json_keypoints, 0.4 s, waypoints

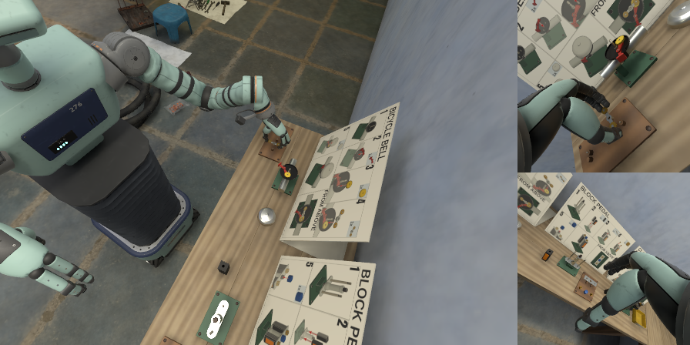R 458 -194 346, 0 0 -100, 100 0 0, 81, tips 13 -10 103, 18 89 104, 3 90 105. L 526 367 57, 0 0 -100, -99 -12 0, 37, tips 13 -13 104, 18 -62 105, 3 -65 105. Base. Camera 708 -102 751, -20 43 -88, 84 54 7
{"right": {"points": [458.1, -194.2, 466.1, 407.5, -194.2, 346.3, 508.1, -194.1, 346.0], "thumb": [12.6, -10.3, 103.3], "index": [17.8, 89.0, 104.3], "middle": [3.4, 89.6, 105.3]}, "left": {"points": [525.7, 366.7, 176.7, 497.7, 363.5, 56.5, 554.8, 370.3, 56.8], "thumb": [12.9, -13.4, 104.2], "index": [18.0, -62.3, 104.8], "middle": [3.1, -64.7, 105.0]}, "base": [0.0, 0.0, 0.000]}

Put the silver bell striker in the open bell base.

{"right": {"points": [457.8, -194.0, 466.2, 407.3, -194.0, 346.3, 507.9, -193.9, 346.2]}, "left": {"points": [549.5, 348.0, 208.6, 529.2, 356.2, 88.7, 569.9, 340.7, 88.6], "thumb": [12.8, -17.0, 103.7], "index": [17.9, -61.1, 104.6], "middle": [3.4, -62.7, 104.5]}}
